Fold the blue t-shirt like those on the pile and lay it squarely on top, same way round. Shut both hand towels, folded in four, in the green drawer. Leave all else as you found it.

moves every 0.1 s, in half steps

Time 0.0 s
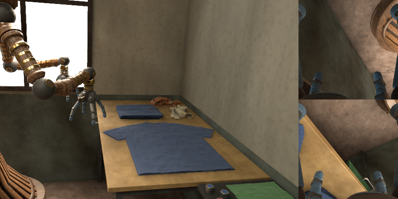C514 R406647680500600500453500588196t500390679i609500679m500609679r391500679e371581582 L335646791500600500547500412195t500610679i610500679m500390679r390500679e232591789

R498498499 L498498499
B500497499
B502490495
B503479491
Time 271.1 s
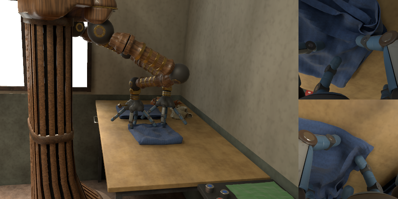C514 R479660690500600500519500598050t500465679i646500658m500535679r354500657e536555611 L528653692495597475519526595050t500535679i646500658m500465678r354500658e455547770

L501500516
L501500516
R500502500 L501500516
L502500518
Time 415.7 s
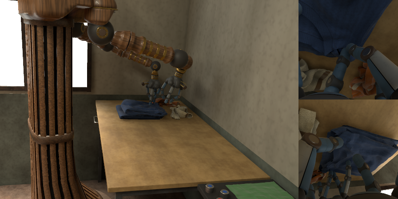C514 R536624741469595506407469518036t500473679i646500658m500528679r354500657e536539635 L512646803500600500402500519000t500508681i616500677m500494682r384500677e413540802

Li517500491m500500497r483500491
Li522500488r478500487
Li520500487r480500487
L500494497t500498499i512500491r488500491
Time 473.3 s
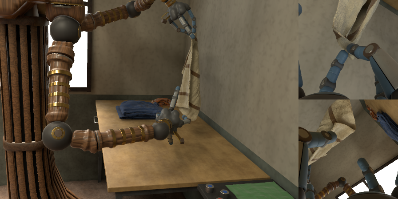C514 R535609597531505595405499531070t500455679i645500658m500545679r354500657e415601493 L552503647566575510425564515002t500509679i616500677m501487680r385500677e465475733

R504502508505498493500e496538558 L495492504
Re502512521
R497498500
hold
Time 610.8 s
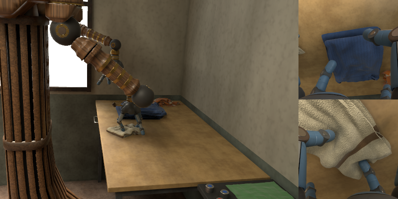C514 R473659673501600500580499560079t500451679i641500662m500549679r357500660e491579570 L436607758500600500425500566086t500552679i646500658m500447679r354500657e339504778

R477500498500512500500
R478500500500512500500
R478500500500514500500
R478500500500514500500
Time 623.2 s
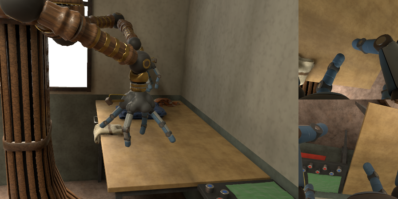C514 R488600499500600500536500593112t500434679i644500659m500566679r354500658e409487445 L505589666544589487589455498029t500524678i646500657m500475679r354500658e436494766

L513498475505520493500
L513498475505520493500
L512498476505520493500
L510498478505520493500
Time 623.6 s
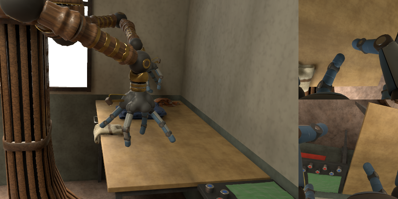C514 R488599499500600500536500593112t500434679i644500659m500566679r354500658e409487445 L508589661546588484587452485029t500524678i646500657m500475679r354500658e441493763

L509498480505518493500
L506498487503512495500
hold
hold
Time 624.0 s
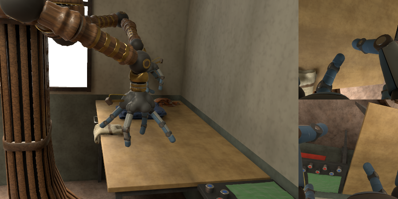C514 R488600499500600500536500593112t500434679i644500659m500566679r354500658e409487445 L511589657547587482582450473029t500524678i646500657m500475679r354500658e443492761

hold
hold
hold
R497498505 L496498502
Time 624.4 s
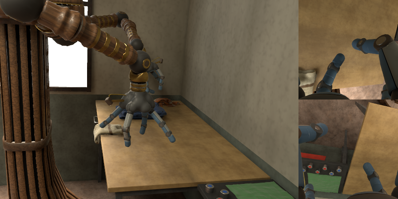C514 R488599499500600500536500593112t500434679i644500659m500566679r354500658e409487445 L511589657547586482582450474029t500524678i646500657m500475679r354500658e443492761

hold
L497498505
hold
hold
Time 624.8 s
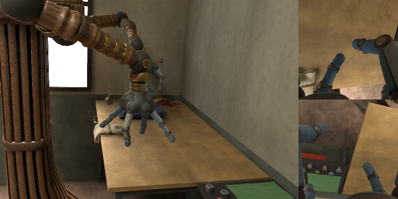C514 R488599500500600500536500593112t500434679i644500659m500566679r354500658e409487445 L511589657547586482582450474029t500524678i646500657m500475679r354500658e443492761

L497500500
B498501502
B493505507
R495498504 B485510513
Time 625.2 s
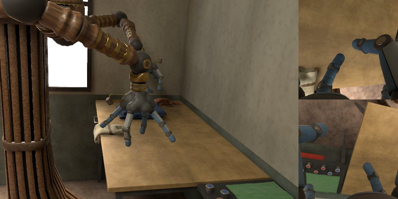C514 R488600501500600500535500594112t500434679i644500659m500566679r354500658e409487446 L509589658547587483583450474029t500524678i646500657m500475679r354500658e440492762

R491496506500500500500 B477515519
B470519526
B464523532
B458526537
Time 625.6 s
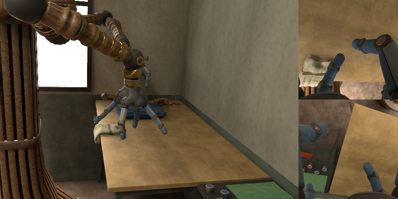C514 R480599518500600500527500596112t500434679i644500659m500566679r354500658e407487454 L487589676548586487585450482029t500524678i646500657m500475679r354500658e414492772

B453529541
B449532545
B446534548
B443535550
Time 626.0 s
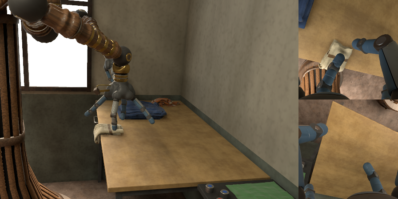C514 R466600541500600500513500599112t500434679i644500659m500566679r354500658e403487468 L451589699550587494586450494029t500524678i646500657m500475679r354500658e367492784

B441535551
B440536552
B441535551
B443534550
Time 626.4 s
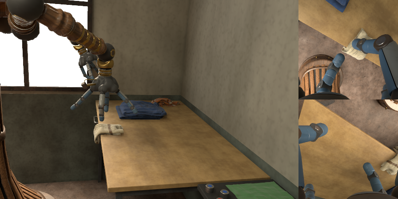C514 R446599565500600500497500600112t500434679i644500659m500566679r354500658e395487482 L406589719550586501586450508029t500524678i646500657m500475679r354500658e311492789

B446533548
B450532545
B454529540
B459525536
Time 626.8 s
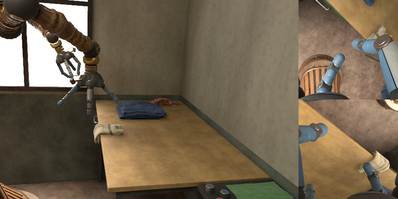C514 R427599582500600500484500599112t500434679i644500659m500566679r354500658e388487494 L367589730550586508584450519029t500524678i646500657m500475679r354500658e261492786

R501500498 B465522531
B472518525
B479514519
B486509513
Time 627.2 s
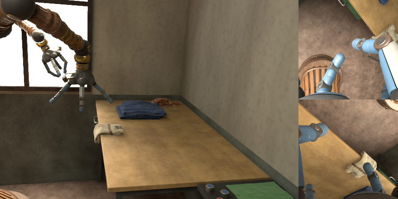C514 R416599590500600500478500597112t500434679i644500659m500566679r354500658e382487501 L347589733549586511583449525029t500524678i646500657m500475679r354500658e233492781

B493505506
hold
hold
hold
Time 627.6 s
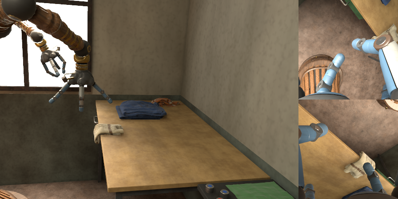C514 R415600591500600500477500597112t500434679i644500659m500566679r354500658e381487502 L345589733549586512583450525029t500524678i646500657m500475679r354500658e229492781

hold
hold
hold
hold
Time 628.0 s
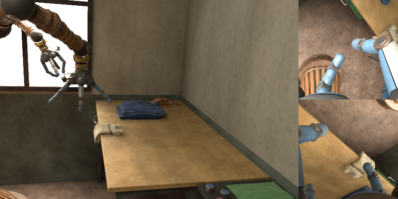C514 R415600591500600500477500597112t500434679i644500659m500566679r354500658e381487501 L344589733549586512583450525029t500524678i646500657m500475679r354500658e229492780

hold
hold
R497502500 L497504500
R496514499e503516502 L496514499e500516500
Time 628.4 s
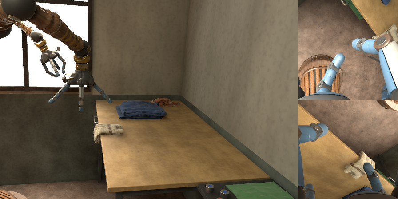C514 R415600591500600500477500597112t500434679i644500659m500566679r354500658e381487502 L344590733549586512583450525029t500524678i646500657m500475679r354500658e229493781

R496528499e503532502 L496528499e500532500
R496540499e503544502 L496540499e502542501
R497548500e506550502 L497550500e504550501
R497548500e506550502 L497550500e504550501
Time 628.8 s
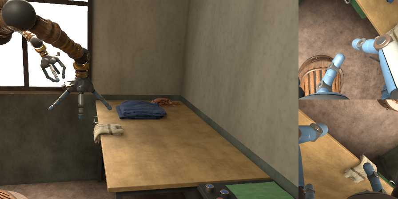C514 R415609591500600500477500597112t500434679i644500659m500566679r354500658e381496501 L344598733549586512583450525029t500524678i646500657m500475679r354500658e229501781

R497538500e505542503 L497540500e503542500
R498534499e503538502 L497534500e503538500
R497536500e503540502 L497536498e503540500
R497540500e505544503 L497540498e503542500
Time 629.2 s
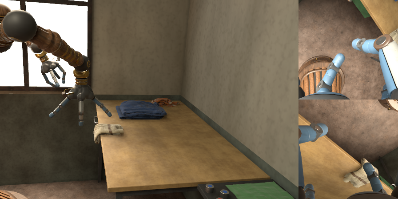C514 R415619591500600500477500597112t500434679i644500659m500566679r354500658e381505501 L344609733549586512583450525029t500524678i646500657m500475679r354500658e229510781

R497540500e503544502 L497542500e503544500
R497540500e503544502 L497542500e502544501
R497540500e503542502 L497540500e502542501
R496538499e503542502 L496538499e503540500
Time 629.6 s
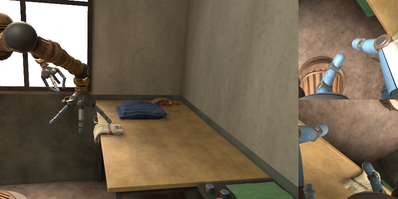C514 R415628591500600500477500597112t500434679i644500659m500566679r354500658e382515502 L344617733549586512583450525029t500524678i646500657m500475679r354500658e229520781

R497530498e502536501 L496530499e501534498
R498518499e500524503 L497518500e501524498
hold
hold
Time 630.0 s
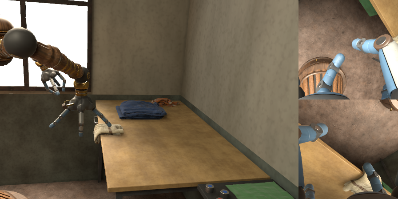C514 R415632591500600500477500597112t500434679i644500659m500566679r354500658e381520501 L344621733549586512583450525029t500524678i646500657m500475679r354500658e229525780

hold
hold
hold
R497498500 L503508502500500497500
L510518507502500494500
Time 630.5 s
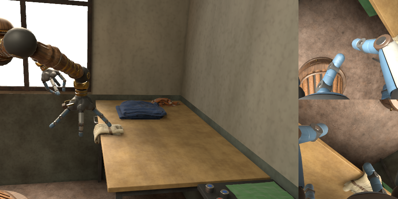C514 R415632591500600500477500597112t500434679i644500659m500566679r354500658e381519502 L345622734549586512582449525029t500524678i646500657m500475679r354500658e229526781

L513524509503500492500
L513524509503500492500
L516524509503502492500
L516528509503502492500
